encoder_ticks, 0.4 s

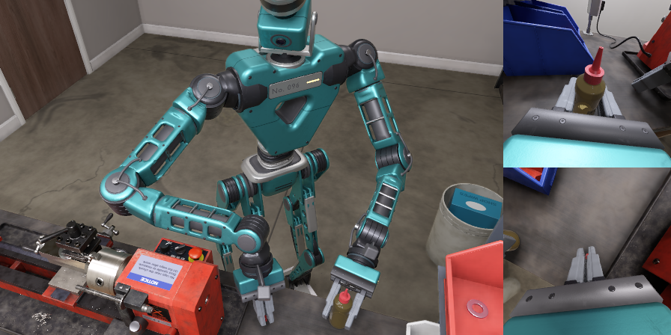R joints 56 59 -68 109 -125 76 54, 483 -282 24, 35 -3 -94, -9 -100 -1, 8. L joints 42 6 -59 74 -133 21 -10, 562 -151 44, 54 -79 -29, -83 -56 0, 39. Torso joints 215. Camera 863 -481 826, -69 31 -66, 43 90 -2
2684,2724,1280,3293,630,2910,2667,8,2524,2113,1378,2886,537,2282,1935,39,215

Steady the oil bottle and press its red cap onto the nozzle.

2751,2713,1313,3313,696,2991,2620,0,2524,2113,1378,2887,537,2282,1935,35,215
